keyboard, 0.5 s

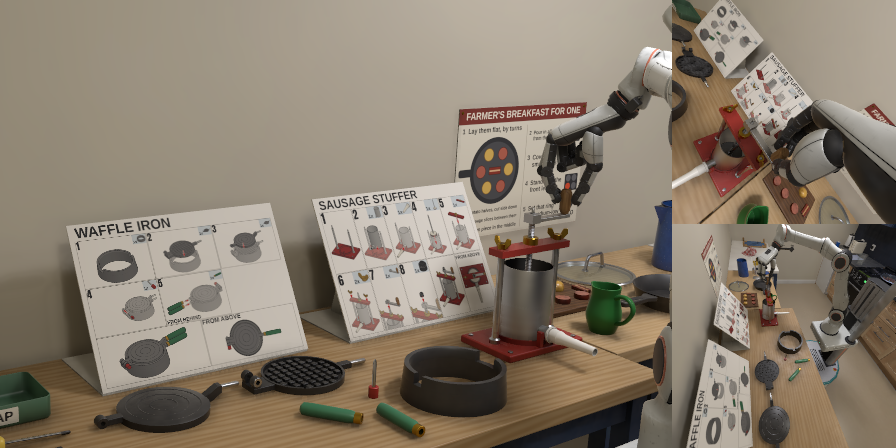R 482 391 1922, -3 100 1, -89 -3 45, 15, tips 21 49 177, 34 86 178, 8 83 177, -14 61 80, -31 59 72. Base. Camera 691, 1 24 97, 100 -4 0

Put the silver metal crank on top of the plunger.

> z24 thumb 0 -15 0 index 0 13 0 middle 0 15 0 ring 1 -2 6 little -1 -1 2
